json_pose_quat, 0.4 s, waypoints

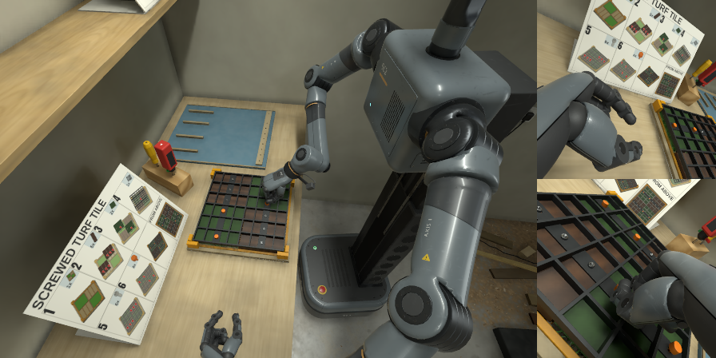R 409 -20 901, 8 1 -100, 99 9 8, 0, tips 37 66 101, 25 45 61, 6 40 65, -13 37 60. L 541 404 1011, -16 -90 -41, -98 10 18, 11, tips 17 -27 123, 25 -65 125, 6 -44 75, -13 -40 67. Base. Camera 448 561 1726, -3 -63 -77, -100 5 0
{"right": {"position": [0.409, -0.020, 0.901], "rotation": [0.026, 0.672, 0.739, 0.034], "gripper": 0.000, "thumb": [0.037, 0.066, 0.101], "index": [0.025, 0.045, 0.061], "middle": [0.006, 0.040, 0.065], "ring": [-0.013, 0.037, 0.060]}, "left": {"position": [0.541, 0.404, 1.011], "rotation": [0.449, 0.598, -0.588, 0.308], "gripper": 0.011, "thumb": [0.017, -0.027, 0.123], "index": [0.025, -0.065, 0.125], "middle": [0.006, -0.044, 0.075], "ring": [-0.013, -0.040, 0.067]}, "base": [0.000, 0.000, 0.000]}

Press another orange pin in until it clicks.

{"right": {"position": [0.406, -0.021, 0.875], "rotation": [0.024, 0.673, 0.739, 0.025], "thumb": [0.037, 0.065, 0.102], "index": [0.025, 0.044, 0.061]}, "left": {"position": [0.543, 0.404, 1.010], "rotation": [0.450, 0.598, -0.587, 0.307], "thumb": [0.016, -0.026, 0.123], "index": [0.025, -0.066, 0.125], "middle": [0.006, -0.044, 0.074]}}
